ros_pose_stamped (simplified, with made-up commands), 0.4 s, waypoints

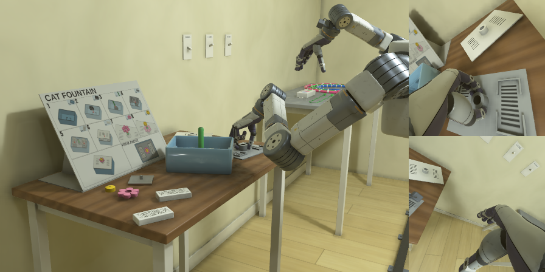R 530 -137 299, 0 0 -100, 100 0 0, 96, tips 15 -12 123, 21 106 124, 4 106 125, -13 107 122, -28 104 102. L 609 160 22, 0 0 -100, -82 -58 0, 26, tips 15 -26 125, 24 -67 126, 6 -67 125, -10 -40 65, -21 -39 59. Base. Camera -389 1300 434, 71 -67 -24, -68 -73 0
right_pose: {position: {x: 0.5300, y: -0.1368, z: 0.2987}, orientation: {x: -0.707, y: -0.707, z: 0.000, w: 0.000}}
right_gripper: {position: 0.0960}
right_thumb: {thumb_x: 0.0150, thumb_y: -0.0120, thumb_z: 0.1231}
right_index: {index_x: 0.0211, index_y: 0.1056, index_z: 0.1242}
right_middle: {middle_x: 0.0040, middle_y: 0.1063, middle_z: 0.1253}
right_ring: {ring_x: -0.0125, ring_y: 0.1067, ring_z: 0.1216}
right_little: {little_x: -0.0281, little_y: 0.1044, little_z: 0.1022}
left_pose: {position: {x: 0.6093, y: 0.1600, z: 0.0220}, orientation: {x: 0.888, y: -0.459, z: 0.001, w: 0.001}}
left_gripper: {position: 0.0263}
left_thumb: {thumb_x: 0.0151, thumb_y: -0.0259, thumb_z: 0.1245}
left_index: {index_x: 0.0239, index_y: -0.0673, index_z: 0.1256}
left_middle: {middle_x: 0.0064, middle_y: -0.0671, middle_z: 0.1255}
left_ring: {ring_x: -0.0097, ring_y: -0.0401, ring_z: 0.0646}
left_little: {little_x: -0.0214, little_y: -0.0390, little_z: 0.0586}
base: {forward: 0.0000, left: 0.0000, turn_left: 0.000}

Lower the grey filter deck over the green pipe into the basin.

right_pose: {position: {x: 0.5298, y: -0.1368, z: 0.2987}, orientation: {x: -0.707, y: -0.707, z: 0.000, w: 0.000}}
right_thumb: {thumb_x: 0.0149, thumb_y: -0.0120, thumb_z: 0.1231}
left_pose: {position: {x: 0.6094, y: 0.1601, z: 0.0931}, orientation: {x: 0.888, y: -0.459, z: -0.002, w: 0.000}}
left_gripper: {position: 0.0103}
left_thumb: {thumb_x: 0.0169, thumb_y: -0.0444, thumb_z: 0.1190}
left_index: {index_x: 0.0218, index_y: -0.0554, index_z: 0.1225}
left_middle: {middle_x: 0.0059, middle_y: -0.0577, middle_z: 0.1220}
left_ring: {ring_x: -0.0097, ring_y: -0.0401, ring_z: 0.0603}
left_little: {little_x: -0.0200, little_y: -0.0391, little_z: 0.0543}
base: {forward: 0.0001, left: -0.0002, turn_left: 0.000}
